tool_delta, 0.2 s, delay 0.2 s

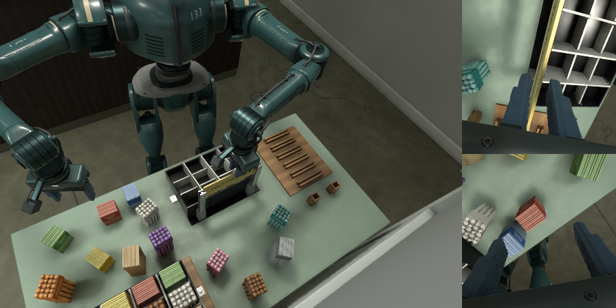R -324 699 303, 0 100 0, -100 0 -8, 71. L 87 702 405, 0 100 0, -51 0 86, 18. Base. Camera 957, 9 83 54, 99 -10 0

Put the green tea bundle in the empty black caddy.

R524565576500501532494 L425471486500500500500 B500500500
